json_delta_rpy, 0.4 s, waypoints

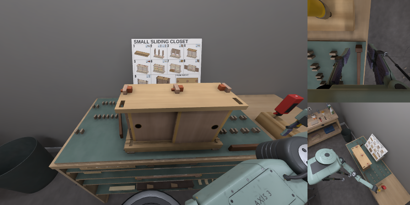R 482 -657 95, 0 0 -100, -100 1 0, 48. Base. Camera 243 -5 511, 80 -4 -60, -6 -100 0

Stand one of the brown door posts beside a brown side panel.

{"arm": {"position": {"x": -0.6, "y": -0.2, "z": -59.6}}, "base": {"forward": 0.1, "left": 0.0, "turn_left": 0.0}}
